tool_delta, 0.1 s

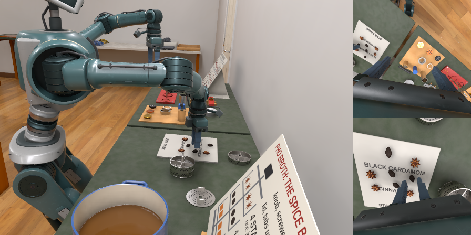R 97 481 980, 0 100 -1, 26 -1 -97, 26. L -101 220 1297, 0 100 0, -32 0 95, 110. Base. Camera 531, 2 36 93, 100 -4 0

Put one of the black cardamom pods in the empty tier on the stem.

R499500517500500499500 B500500500
